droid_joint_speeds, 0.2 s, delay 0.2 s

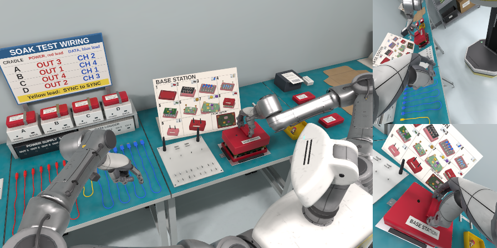R joints 81 82 -92 133 47 -67 94, 593 -297 115, 0 0 -100, 98 -20 0, 56, tips 13 14 134, 25 85 135, 7 86 135, -11 47 60. L joints 115 91 -104 117 134 -63 -49, 512 321 231, 0 14 -99, -6 99 14, 0, tips 27 -85 102, 31 -119 131, 6 -44 70, -11 -41 63. Torso joints 624. Base. Camera -113 455 998, 65 -40 -65, -54 -84 -1

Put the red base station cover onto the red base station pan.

[-0.08, -0.03, -0.02, 0.00, -0.11, 0.01, 0.05, 0.61, 0.000, 0.000, 0.000, 0.000, 0.000, 0.000, 0.000, 0.000, 0.000, 0.000, 0.000, 0.000, 0.00, 0.00, 0.00, 0.00, 0.00, 0.00, 0.00, 1.00, 0.000, 0.000, 0.000, 0.000, 0.000, 0.000, 0.000, 0.000, 0.000, 0.000, 0.000, 0.000, 0.000, 0.000, 0.000, 0.00]
